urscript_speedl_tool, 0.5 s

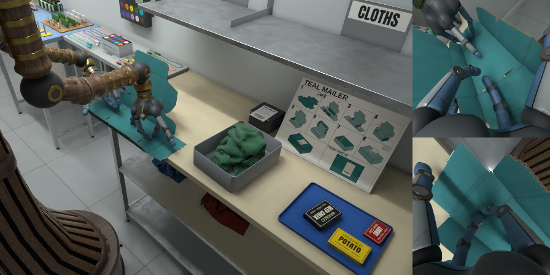R -195 851 1103, 13 99 -11, -73 17 66, 195, tips 0 -132 168, 13 1 179, -3 141 160, -13 5 179. L -379 813 1280, 65 50 -58, -67 0 -74, 195, tips 0 150 153, 15 0 179, -2 -91 180, -15 0 179. Base. Camera 1733, 2 61 79, 100 -4 0

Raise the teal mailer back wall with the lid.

speedl(in_tool([0.000, 0.000, 0.000, 0.00, 0.00, 0.00]), a=5) # right
rq_move(0) # right
set_thumb([0.000, 0.000, 0.000]) # right
set_index([0.000, 0.000, 0.000]) # right
set_middle([0.000, 0.000, 0.000]) # right
set_ring([0.000, 0.000, 0.000]) # right
speedl(in_tool([-0.001, -0.001, 0.001, 0.00, 0.00, 0.00]), a=5) # left
rq_move(0) # left
set_thumb([0.000, 0.000, 0.000]) # left
set_index([0.000, 0.000, 0.000]) # left
set_middle([0.019, -0.014, -0.006]) # left
set_ring([0.000, 0.000, 0.000]) # left
set_base([0.000, 0.000, 0.000])
